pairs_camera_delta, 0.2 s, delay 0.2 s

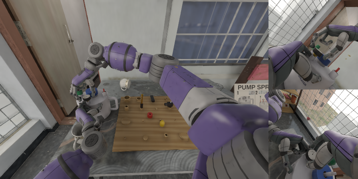R -240 33 458, 0 86 51, -85 27 -45, 45, tips 15 17 124, 24 77 126, 6 76 125, -10 40 65. L -216 75 481, 7 -39 92, 98 22 2, 42, tips 15 -8 125, 15 -86 125, 6 -44 74, -10 -40 66. Base. Head -48 31. Camera 442, 0 -86 -51

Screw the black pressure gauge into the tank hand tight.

R: position x=-1 y=+1 z=+0 rotation rx=-0.3 ry=-32.5 rz=-19.2 grip=+1 thumb thumb_x=+0 thumb_y=+0 thumb_z=+0 middle middle_x=+0 middle_y=+0 middle_z=+0 ring ring_x=+0 ring_y=+0 ring_z=+0 | L: position x=+0 y=+2 z=+2 rotation rx=-0.3 ry=+0.3 rz=-0.5 grip=-1 thumb thumb_x=+0 thumb_y=+0 thumb_z=+0 index index_x=-2 index_y=+3 index_z=+1 middle middle_x=+0 middle_y=+0 middle_z=+0 ring ring_x=+0 ring_y=+0 ring_z=+0 | base forward=+0 left=+0 turn_left=+0.0 | head pan=+0.1 tilt=+0.0
